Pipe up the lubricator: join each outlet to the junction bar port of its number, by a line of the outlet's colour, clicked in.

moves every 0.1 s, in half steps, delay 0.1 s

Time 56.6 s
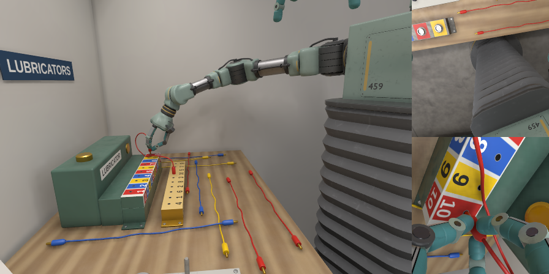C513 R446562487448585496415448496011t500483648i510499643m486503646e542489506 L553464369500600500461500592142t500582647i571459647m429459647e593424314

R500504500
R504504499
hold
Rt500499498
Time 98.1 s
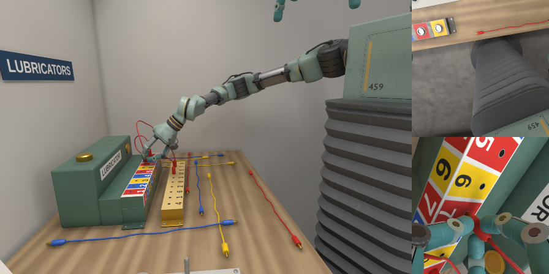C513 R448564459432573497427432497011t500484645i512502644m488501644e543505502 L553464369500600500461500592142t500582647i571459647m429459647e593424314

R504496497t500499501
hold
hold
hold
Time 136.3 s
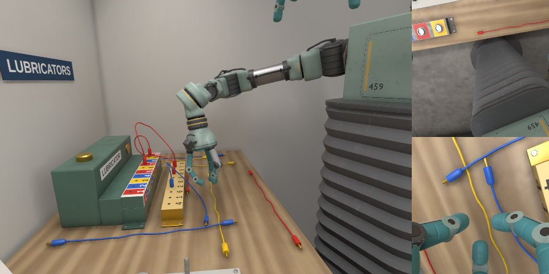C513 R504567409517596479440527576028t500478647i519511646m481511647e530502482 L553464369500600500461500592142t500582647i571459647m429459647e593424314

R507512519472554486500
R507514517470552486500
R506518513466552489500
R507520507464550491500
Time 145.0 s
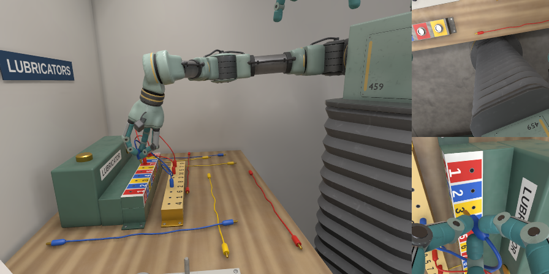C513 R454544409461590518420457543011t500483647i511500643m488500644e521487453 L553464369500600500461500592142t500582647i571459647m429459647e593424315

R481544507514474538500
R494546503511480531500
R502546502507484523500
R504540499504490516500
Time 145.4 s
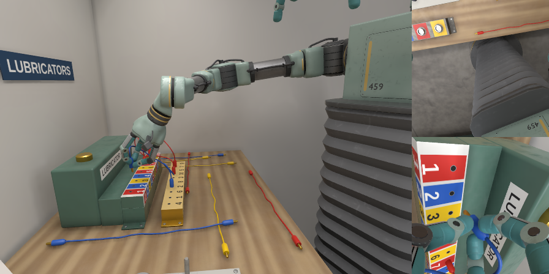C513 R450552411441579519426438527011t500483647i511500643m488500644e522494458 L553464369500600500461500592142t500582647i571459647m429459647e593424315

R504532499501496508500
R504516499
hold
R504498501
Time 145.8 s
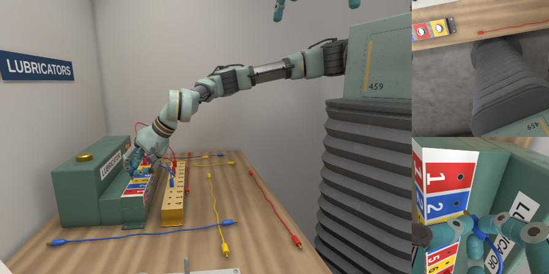C513 R450557411437575518428434524011t500483647i511500643m488500644e523499459 L553464369500600500461500592142t500582647i571459647m429459647e593424314

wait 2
R504496499
hold
R505502495
R509512493502500500500
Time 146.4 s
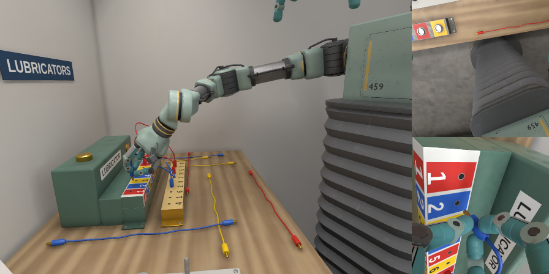C513 R450558411437575518428434524011t500483647i511500643m488500644e523499460 L553464369500600500461500592142t500582647i571459647m429459647e593424315

R509520493
R506520497
R500514502
R501510504
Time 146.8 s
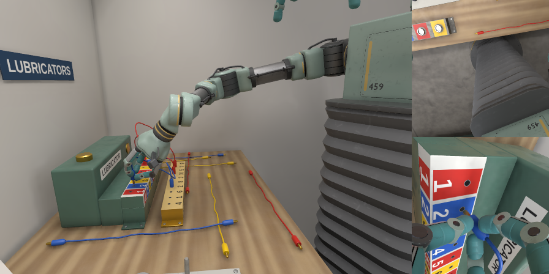C513 R450561410437575519428434523011t500483647i511500643m488500644e523501458 L553464369500600500461500592142t500582647i571459647m429459647e593424315

R501506504
R502504502
hold
R504500499
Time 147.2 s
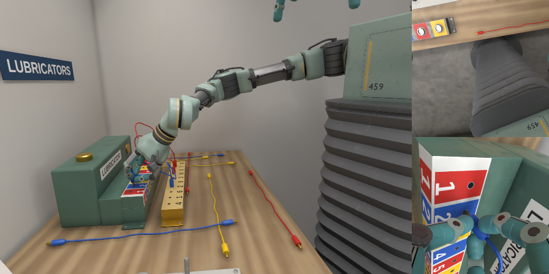C513 R450563411437576518428434523011t500483647i511500643m488500644e524501458 L553464369500600500461500592142t500582647i571459647m429459647e593424315

hold
hold
hold
R504500499
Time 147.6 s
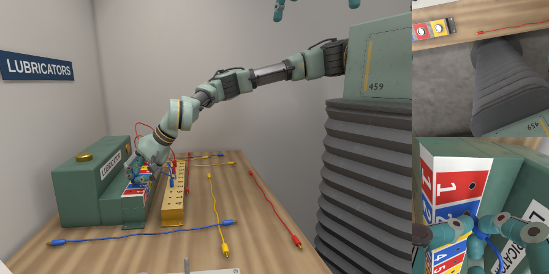C513 R450563411437575519428434523011t500483647i511500643m488500644e524502458 L553464369500600500461500592142t500582647i571459647m429459647e593424315

R504504499
R504508499
R504510499
R504512499
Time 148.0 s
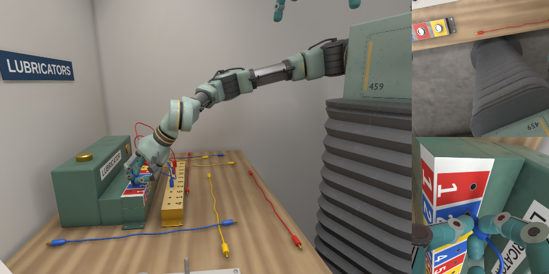C513 R450564411437575519429434523010t500484647i511500643m488501644e524502458 L553464369500600500461500592142t500582647i571459647m429459647e593424315

R504512499
hold
hold
hold
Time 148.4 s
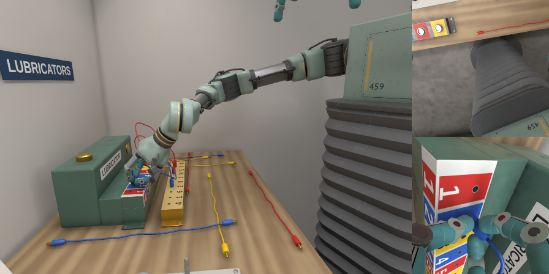C513 R450564411437575519429434523010t500484647i511500643m488501644e524503458 L553464369500600500461500592142t500582647i571459647m429459647e593424315

R504500499499500496500t500496500i503507502m498506501
R504496499499500492500t500495500i509510504m492510503
R502494500496500484500t500496500i509511504m491511503
R498490500495500477500t500499500i507509503m493509503
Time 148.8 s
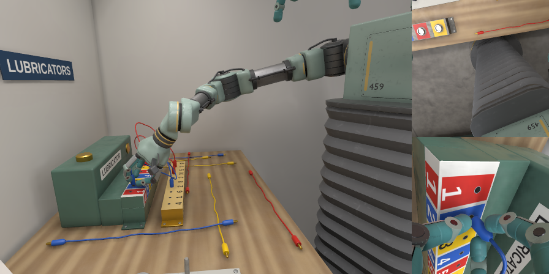C513 R450565411440578518426437524024t500479647i518509647m483509646e524502458 L553464369500600500461500592142t500582647i571459647m429459647e593424315

R496486503491500463500i501502500m498503501
R496482503489500453500i498499499
R493476505486500447500i497497499m501499500
R492474503486500447500m501499500
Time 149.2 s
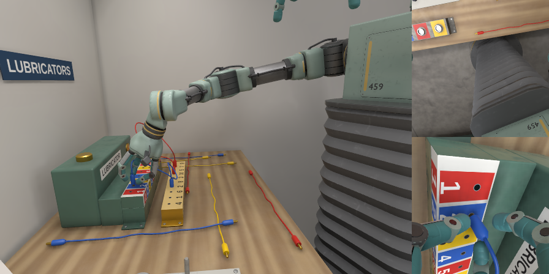C513 R449564411457589514415455527027t500480647i519511647m481512647e523500455 L553464369500600500461500592142t500582647i571459647m429459647e593424315

R494478503488500461500m501499500
R502486500495498477500m501499500
R506494501
hold
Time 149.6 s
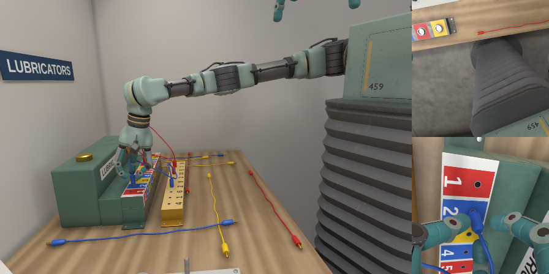C513 R448561411477597507407476528024t500480647i517510647m483510647e522497445 L553464369500600500461500592142t500582647i571459647m429459647e593424315

hold
hold
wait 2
R506494501
Rm499501500
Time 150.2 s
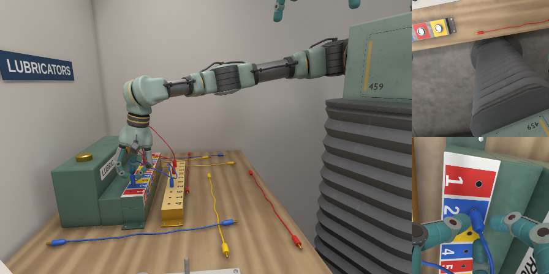C513 R448561412477597508407476528024t500480647i517510647m483510647e522497445 L553464369500600500461500592142t500582647i571459647m429459647e593424315

hold
R506496501
hold
hold
Rt500505500i496498500m504498500
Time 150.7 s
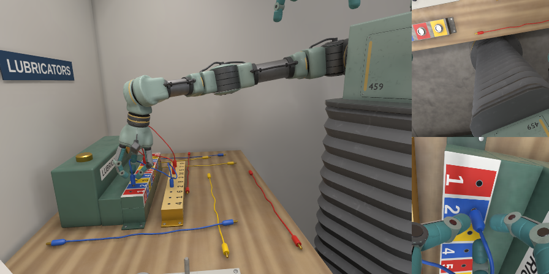C513 R449561412477597508407476528024t500480647i517510647m483510647e522497445 L553464369500600500461500592142t500582647i571459647m429459647e593424315

hold
R506494499t500505500i496497500m504498500
Rt500505500i496497500m504497500
Rt500505500i496497500m504497500
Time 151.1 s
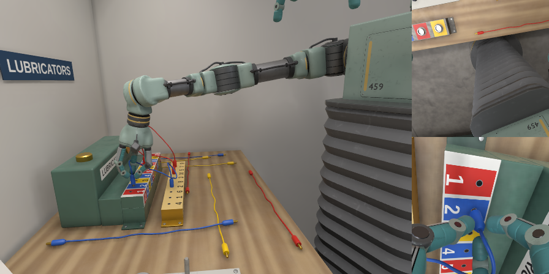C513 R449561412477597508407476528013t500486647i513507647m487507647e522497445 L553464369500600500461500592142t500582647i571459647m429459647e593424315

Rt500505500i495498500m505497500
Rt500500499i495498500m505498500
Ri497499500m505498500
Rt500504499i496498498m504498498
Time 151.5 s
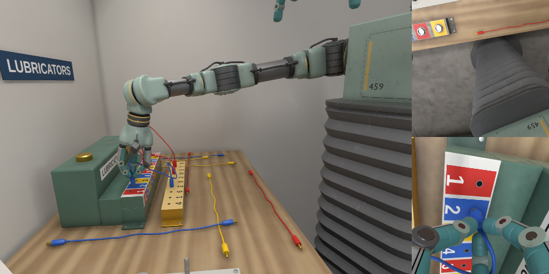C513 R449561412477597508407476528006t500488647i510506648m491505647e522497445 L553464369500600500461500592142t500582647i571459647m429459647e593424315

Rt500508498i492495495m508496495
hold
Ri492496495
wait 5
R506498499
R506502499
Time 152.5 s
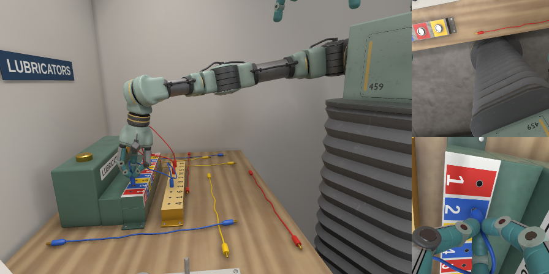C513 R449561412477597508407476528003t500491646i509505647m492504647e522497445 L553464369500600500461500592142t500582647i571459647m429459647e593424315

R506510499
R506516499
R506524499
R506532501t500505498
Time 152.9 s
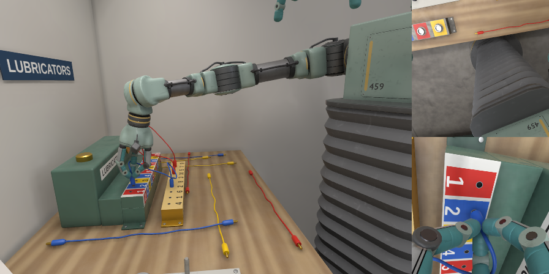C513 R449561411477597507407476528003t500492646i509506647m492505646e522497445 L553464369500600500461500592142t500582647i571459647m429459647e593424315

R504536501
R504538501i492494496
hold
R503532504
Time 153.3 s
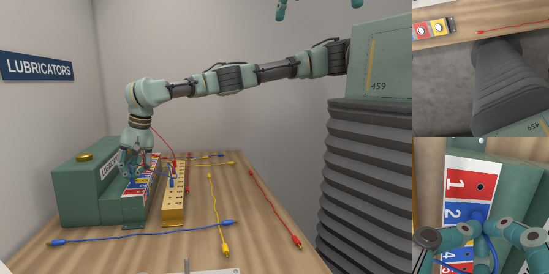C513 R449562411476597507408475529003t500493645i509507646m492506646e522498444 L554464369500600500461500592142t500582647i571459647m429459647e593424315

R503520504
R503504504
R503496504
R502492502
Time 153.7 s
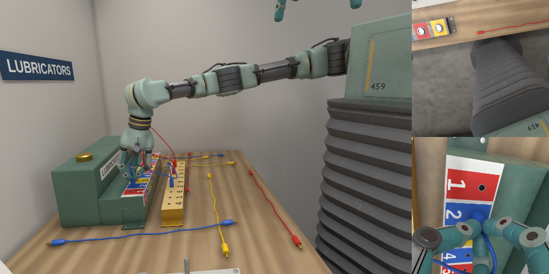C513 R449563411477597508407476528003t500492646i509506647m491505646e522498444 L553464369500600500461500592142t500582647i571459647m429459647e593424315

R502492502
hold
hold
hold
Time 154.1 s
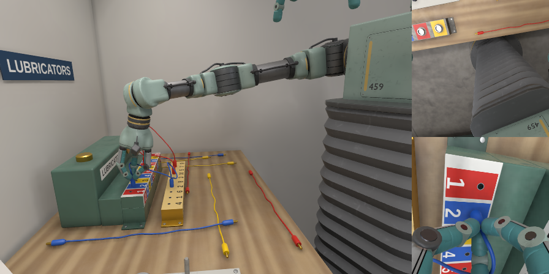C513 R449562411478597508407476528003t500491647i509505647m492504646e522498444 L553464369500600500461500592142t500582647i571459647m429459647e593424315

hold
Rt500505497
Rt500500499i498499498m502500498
Rt500492500i506504500m494504500
Rt500488500i510506500m490507500
Rt500488500i510506500m489507501
Rt500494500i506504500m490507501
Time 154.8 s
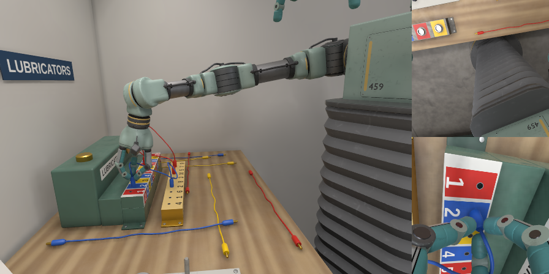C513 R449562412477597508407476528014t500484646i513507646m488506646e522497445 L553464369500600500461500592142t500582647i571459647m429459647e593424315

Rm493505501
hold
hold
R506494501
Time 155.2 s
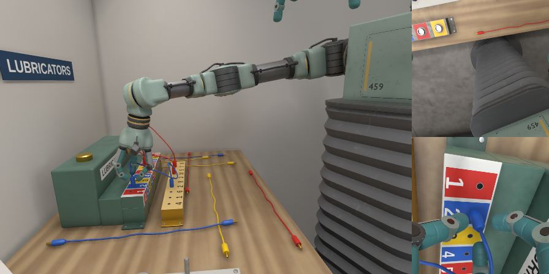C513 R449562411477597508407476528030t500478646i519511646m479512647e522497445 L553464369500600500461500592142t500582647i571459647m429459647e593424315

R506486501
R506468501m500501500
R506442501497496496500
R510412503497488490500
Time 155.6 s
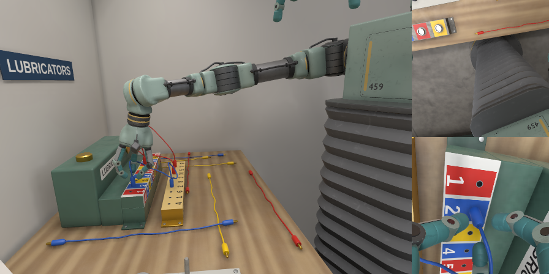C513 R449560412477597508407476528030t500478646i519511646m479512647e522497445 L553464369500600500461500592142t500582647i571459647m429459647e593424315

R522390509495476482500m501500500
R550384521497466476500e495438533
R580394535496456474500m502499500
R608420551498450472500
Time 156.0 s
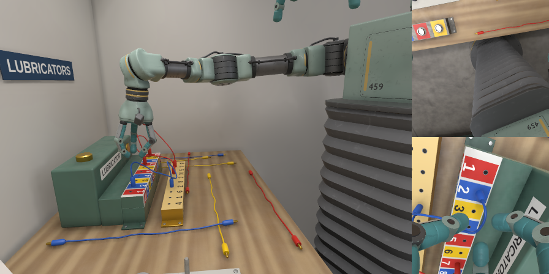C513 R453543413486599503402486516029t500478646i519511646m480512647e521489449 L553464369500600500461500592142t500582647i571459647m429459647e593424315

R628448560500446474500m501499500
R637474565503444475500
R641492565505442479500
R640502563505440481500
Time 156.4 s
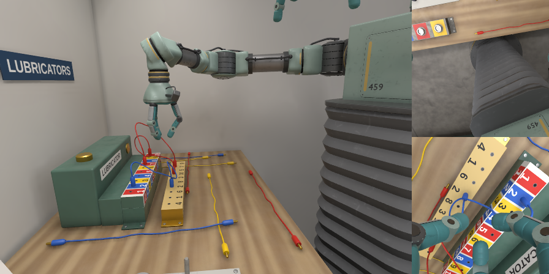C513 R477535424501600500402501480028t500478646i519511646m481511647e525484474 L553464369500600500461500592142t500582647i571459647m429459647e593424315

R640506561506438483500
R638506561508438485500
R638506559508438485500
R636506559510438484500
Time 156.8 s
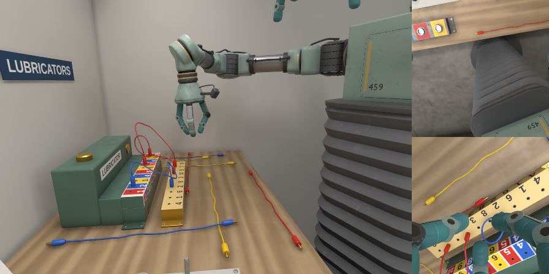C513 R497536433507600505413509451028t500478646i519511646m481511646e530484487 L553464369500600500461500592142t500582647i571459647m429459647e593424314

R634506557512438484500
R631506556516440484500e527502545
R627508554520442483500
R625514553524444482500
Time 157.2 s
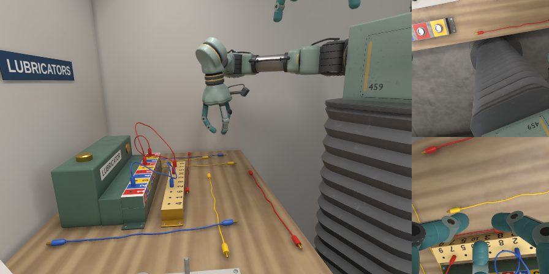C513 R522537444512598517440521422028t500478646i519511646m481511646e537483500 L553464369500600500461500592142t500582647i571459647m429459647e593424314

R621524551530446482500
R612540550534450483500e490492485 Le494502503
R600558548538452484500e477498465
R583578545543454488500e466516444
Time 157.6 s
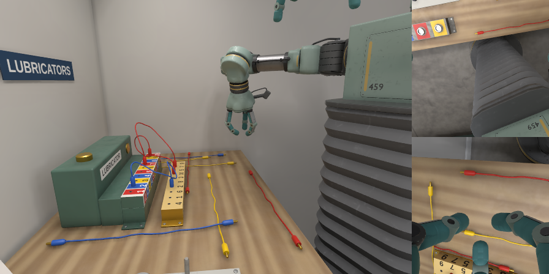C513 R541543453513591538469541414028t500478646i519511646m481511646e537482499 L553464369500600500461500592142t500582647i571459647m429459647e593424314

R566594537545456487500e456538417
R547610530547460491500e451562400
R530616524546462493500e456574391
R517612518542466498500e468588393
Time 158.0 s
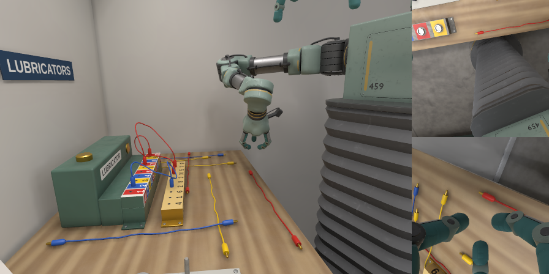C513 R549558458508579561490561422028t500478646i519511646m481511646e531487489 L553464369500600500461500592142t500582647i571459647m429459647e593424314

R510602515534472499500
R508582511524482501500
R505560509514490502500
R505534505
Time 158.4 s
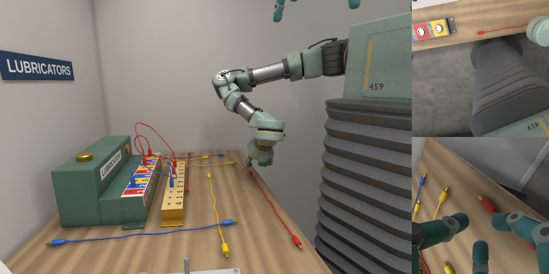C513 R550574461498565576503576435028t500478646i519511646m481511646e527501473 L553464369500600500461500592142t500582647i571459647m429459647e593424314

hold
hold
R502496498
R502496498
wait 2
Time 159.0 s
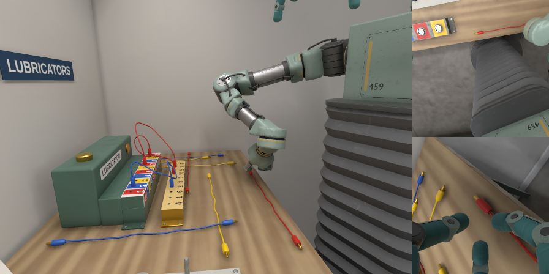C513 R550578462497564577503577436028t500478646i519511646m481511646e527505471 L553464369500600500461500592142t500582647i571459647m429459647e593424315

R502498498
R500498498
hold
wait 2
R502504514500498500500t500501500i499499500m501499500
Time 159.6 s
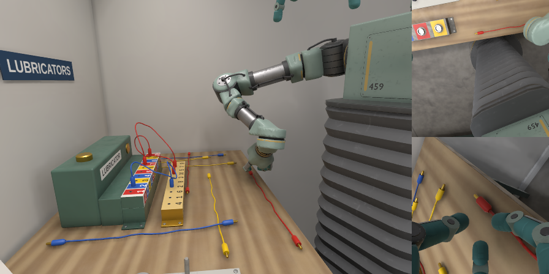C513 R550578462497564577503577436028t500478646i519511646m481511646e527505471 L553464369500600500461500592142t500582647i571459647m429459647e593424315

R503510532t500504499i495497498m505497498
R501522552t500514494i483490491m517490491
R501530561500498500500t500504499i495497498m505497498e533528572
R501540552t500511495i487492493m514492493
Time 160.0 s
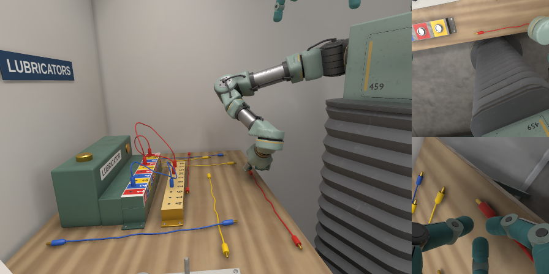C513 R550581469496564577503577436006t500487643i508505641m491505642e530507479 L553464369500600500461500592142t500582647i571459647m429459647e593424315

R501542538t500493504i509505505m492505505
R503538520i509505505
R501528510t500492504
R502516502
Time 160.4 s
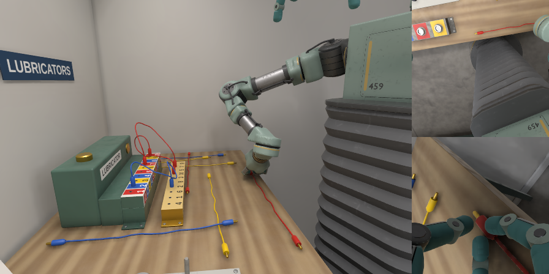C513 R550588474496564577504577436018t500482646i515508646m486508646e534512484 L553464369500600500461500592142t500582647i571459647m429459647e593424314

hold
hold
Ri501503501m498503501
hold
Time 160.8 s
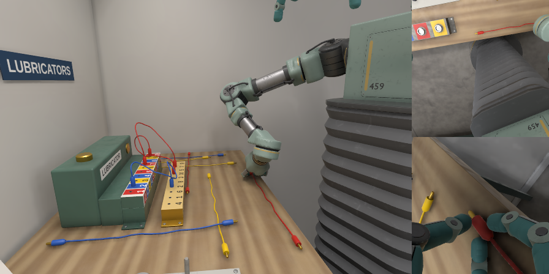C513 R550589474496564577504577436020t500481647i516507646m485507646e535514485 L553464369500600500461500592142t500582647i571459647m429459647e593424314

Rt500502500i489496500m510496500
Ri482492491m517492491
Ri484493492m516492492
Ri487497492m514496492
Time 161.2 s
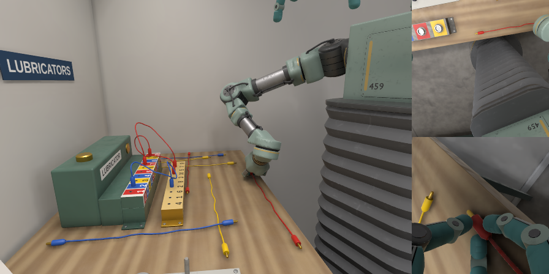C513 R550589474496564577504577436013t500482647i512503646m488503645e535514485 L553464369500600500461500592142t500582647i571459647m429459647e593424315

Ri488501494m513500494
hold
hold
hold
hold
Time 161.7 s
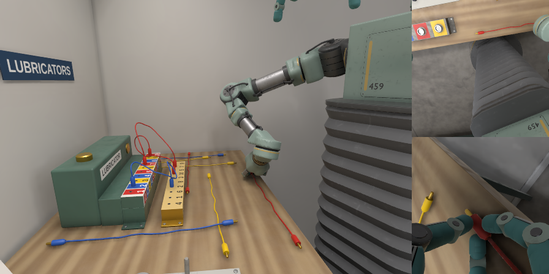C513 R550589474496564577504577436013t500483647i513503645m488503645e535514485 L553464369500600500461500592142t500582647i571459647m429459647e593424314

hold
Ri480493488m518493488
Rm519493488
hold
Ri481496489m519496489
Rt500502499i481497490m518497490
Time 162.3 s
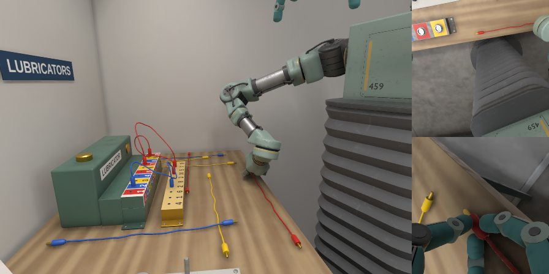C513 R550589474496564577504577436012t500482647i512500644m489500644e535514485 L553464369500600500461500592142t500582647i571459647m429459647e593424314

hold
Rt500503498
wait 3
R502488500
R502480500
R502464500
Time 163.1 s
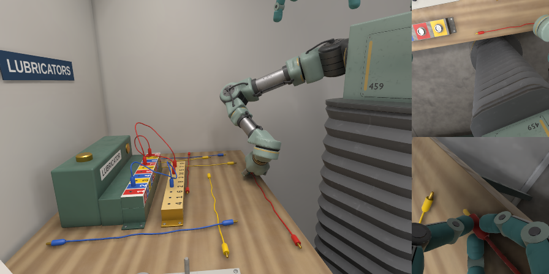C513 R550589474496564577504577436011t500483646i512501644m489500644e535514485 L553464369500600500461500592142t500582647i571459647m429459647e593424314

R504454499
R502444500
R502446500500500500500
R502460500
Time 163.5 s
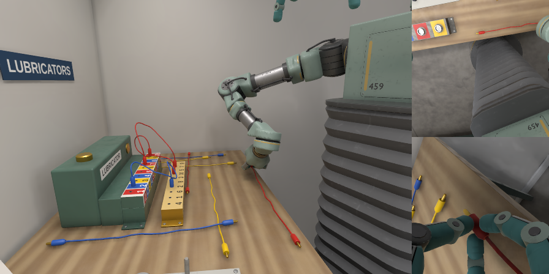C513 R550581474496564577504577436011t500483646i512501644m489500644e533508485 L553464369500600500461500592142t500582647i571459647m429459647e593424314

hold
hold
hold
hold
R494482485
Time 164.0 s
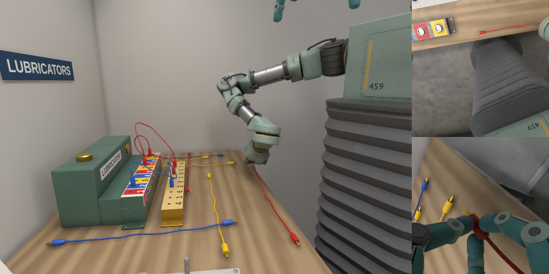C513 R550578474496564577504577436011t500483646i512501644m489500644e532504485 L553464369500600500461500592142t500582647i571459647m429459647e593424314

R482466472498502500500e490480487
R468452458486508500500e495464509
R461450451474516500500
R454454446460526500500
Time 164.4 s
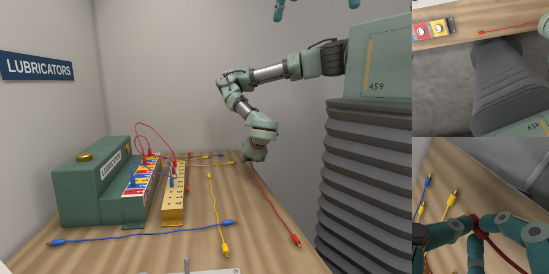C513 R546573470498567574503574433011t500483646i512501644m489500644e531501484 L553464369500600500461500592142t500582647i571459647m429459647e593424314

R452460444454532501500
R449468443450536503500
R451472442451536507500
R451478440453538511500
